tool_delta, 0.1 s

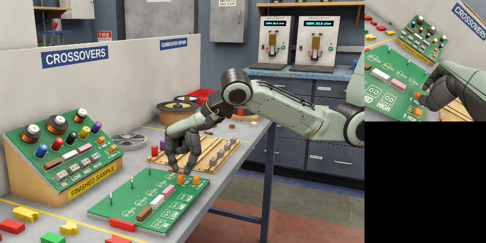R -2 371 844, -5 100 2, -87 -5 50, 6, tips 20 38 148, 21 72 150, 8 54 76, -13 52 68. Base. Camera 1279, 0 28 96, 100 0 0

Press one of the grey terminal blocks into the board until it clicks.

R477492483500500500506t500496500i499505499m500499505r500498506
